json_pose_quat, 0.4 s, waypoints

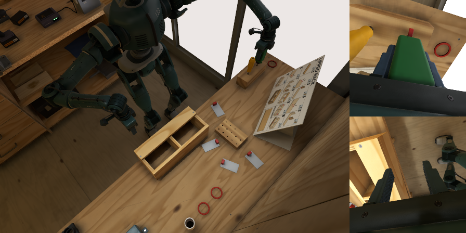R 386 -376 218, 0 -2 -100, -100 3 0, 50. L 516 434 156, 0 0 -100, -4 100 0, 42. Base. Camera 918 -489 1147, -40 28 -87, 68 73 -8
{"right": {"position": [0.386, -0.376, 0.218], "rotation": [0.006, 0.697, -0.717, 0.005], "gripper": 0.050}, "left": {"position": [0.516, 0.434, 0.156], "rotation": [0.002, -0.020, 1.000, 0.000], "gripper": 0.042}, "base": [0.000, 0.000, 0.000]}

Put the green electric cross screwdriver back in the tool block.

{"left": {"position": [0.516, 0.434, 0.155], "rotation": [0.002, -0.020, 1.000, -0.001], "gripper": 0.064}}
